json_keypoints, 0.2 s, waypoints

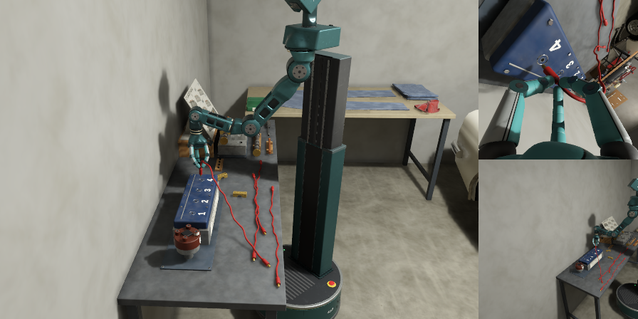R 475 -230 201, 29 59 -76, 24 72 65, 8, tips 0 -16 152, 9 5 152, -9 5 152. Base. Camera 1386 1208 1069, -56 -70 -44, -78 63 -1
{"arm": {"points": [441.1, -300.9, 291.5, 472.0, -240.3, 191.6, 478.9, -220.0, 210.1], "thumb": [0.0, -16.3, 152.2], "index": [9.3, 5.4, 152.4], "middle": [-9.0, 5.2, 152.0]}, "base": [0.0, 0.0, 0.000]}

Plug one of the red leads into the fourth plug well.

{"arm": {"points": [440.9, -301.2, 291.8, 472.9, -237.5, 194.8, 477.7, -223.2, 207.8], "thumb": [0.0, -15.9, 152.2], "index": [-4.7, -2.6, 143.7], "middle": [4.5, -3.5, 143.5]}, "base": [0.2, 0.0, 0.000]}
